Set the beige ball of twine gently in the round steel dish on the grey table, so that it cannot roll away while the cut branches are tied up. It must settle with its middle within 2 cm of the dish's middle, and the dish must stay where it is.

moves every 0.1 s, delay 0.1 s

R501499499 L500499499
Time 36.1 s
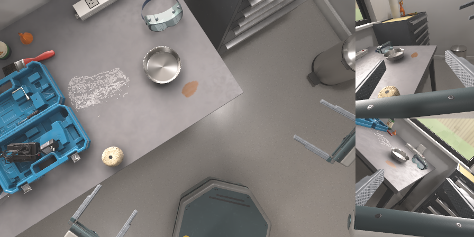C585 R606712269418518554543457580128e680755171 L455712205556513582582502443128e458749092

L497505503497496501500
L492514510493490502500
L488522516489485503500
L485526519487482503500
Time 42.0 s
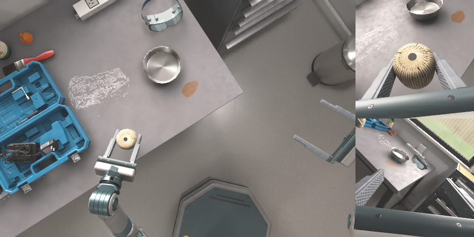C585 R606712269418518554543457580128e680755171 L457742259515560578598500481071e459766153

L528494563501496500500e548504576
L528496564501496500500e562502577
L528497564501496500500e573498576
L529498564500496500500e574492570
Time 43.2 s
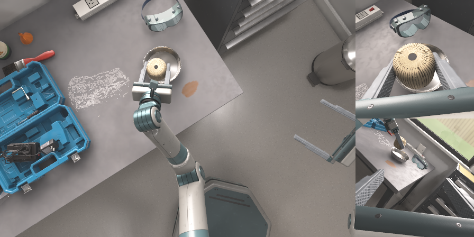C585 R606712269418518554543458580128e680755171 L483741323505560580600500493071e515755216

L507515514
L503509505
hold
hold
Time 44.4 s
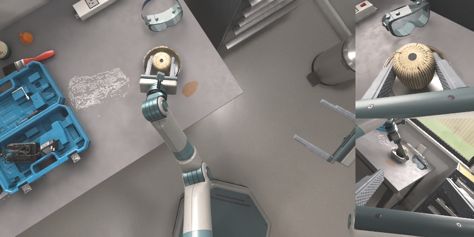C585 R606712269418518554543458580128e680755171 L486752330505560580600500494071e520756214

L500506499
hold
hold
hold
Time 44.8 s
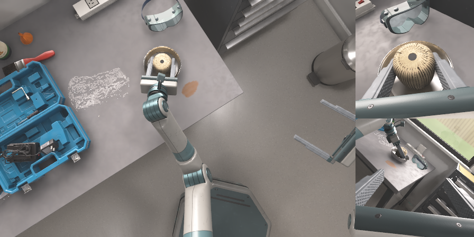C585 R606712269418518554543457580128e680755171 L486755330505559580600500494071e521757213

L500499499500500500500
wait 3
L500499499500500500518
hold
hold
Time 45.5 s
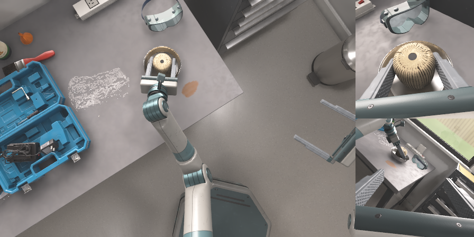C585 R606712269418518554543458580128e680755171 L486755330505559580600500494089e521757213

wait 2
L499493496
L499485490
L498473483
L498464476
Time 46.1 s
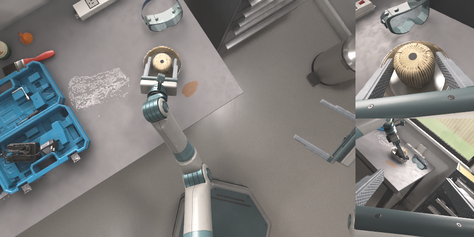C585 R606712269418518554543458580128e680755171 L486753329505559580600500494089e521757213

L498457471
L498455467499499500539e497493508
L498456465
L498460466
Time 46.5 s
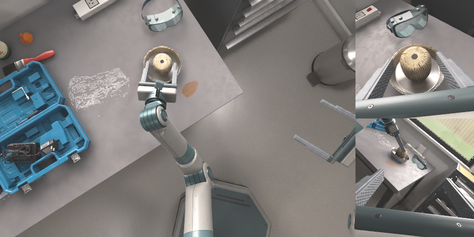C585 R606712269418518554543457580128e680755171 L486741321504559581600500494103e521756215

L498466470
L499472474
L499482482
L499490490
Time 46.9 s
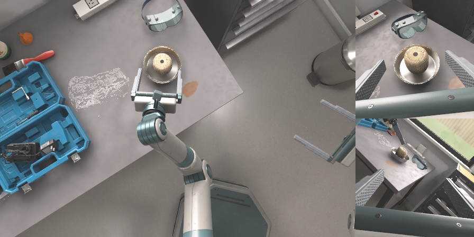C585 R606712269418518554543458580128e680755171 L485729311504560580600500495128e520754218

hold
hold
hold
hold
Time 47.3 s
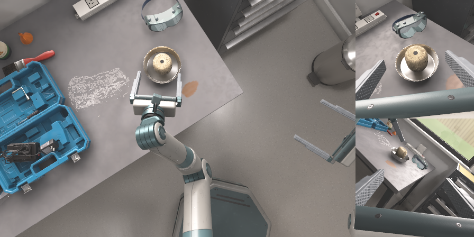C585 R606712269418518554543458580128e680755171 L485727308504560580600500495128e520753218

hold
hold
hold
hold
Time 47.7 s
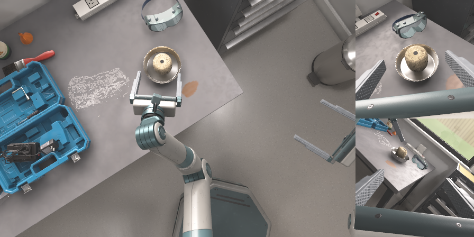C585 R606712269418518554543458580128e680755171 L485727308504560580600500495128e520753219

hold
hold
hold
hold
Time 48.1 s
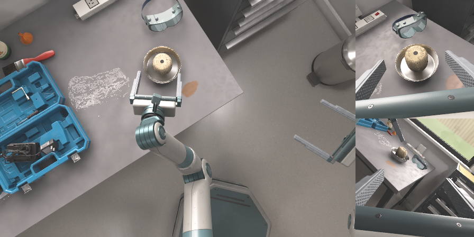C585 R606712269418518554543458580128e680755171 L485727308504560580600500495128e520753219

done
